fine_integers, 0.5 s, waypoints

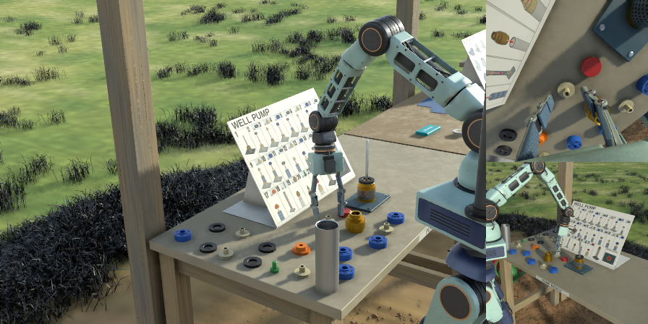R 487 128 845, -18 7 -98, -33 -94 0, 66. Base. Camera -872 1195 1656, 81 -46 -35, -51 -86 -4
48710,12789,84472,-30474,5171,3021,6642,0,0,0

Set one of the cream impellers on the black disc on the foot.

48727,12759,82538,-30410,5165,2962,3241,3,-15,0
